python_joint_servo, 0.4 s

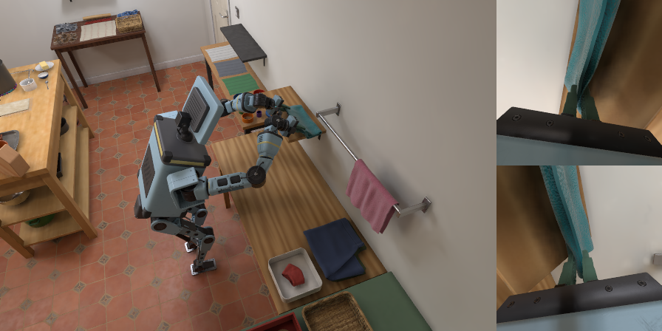R joints 121 17 -66 74 39 -78 -38, 747 -97 1165, 86 1 -52, 52 0 86, 12. L joints 116 15 -58 74 33 -82 -43, 748 107 1164, 85 1 -53, -53 0 -85, 9. Torso joints 389. Base. Camera 65 -1305 2349, 19 65 -73, 94 -33 -4
right.servo_j([2.111, 0.288, -1.151, 1.299, 0.675, -1.357, -0.671])
right.gripper.move(0.012)
left.servo_j([2.033, 0.257, -1.010, 1.295, 0.570, -1.427, -0.750])
left.gripper.move(0.009)
torso.move(0.389)
base.move(0.000, 0.000, 0.000)

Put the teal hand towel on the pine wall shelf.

right.servo_j([2.091, 0.299, -1.148, 1.330, 0.703, -1.398, -0.666])
right.gripper.move(0.006)
left.servo_j([2.010, 0.266, -1.009, 1.327, 0.595, -1.469, -0.745])
left.gripper.move(0.005)
